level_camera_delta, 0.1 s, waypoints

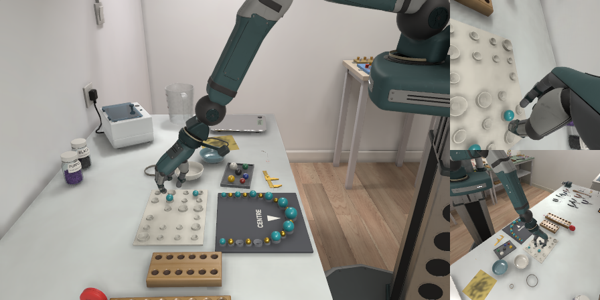R -148 513 821, -11 95 29, -83 7 -55, 15, tips 15 25 125, 15 68 126, 6 43 74. Camera 570, 0 44 90, 100 1 0

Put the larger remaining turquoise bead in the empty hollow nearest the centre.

R498502500500499500501t500500500i500500500m500500500
